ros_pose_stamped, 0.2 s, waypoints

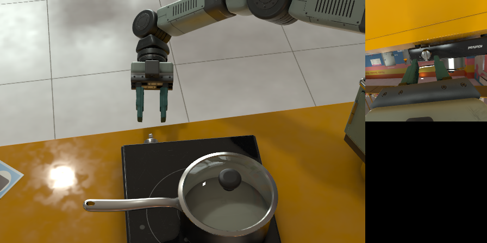R 429 -372 53, 44 85 -29, -89 45 -3, 40. Camera 797 424 1080, -31 -56 -77, -88 47 2
pose: {position: {x: 0.4293, y: -0.3716, z: 0.0531}, orientation: {x: -0.429, y: 0.678, z: 0.303, w: 0.515}}
gripper: {position: 0.0402}

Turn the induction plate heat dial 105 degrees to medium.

pose: {position: {x: 0.4297, y: -0.3694, z: 0.0522}, orientation: {x: -0.425, y: 0.676, z: 0.310, w: 0.517}}
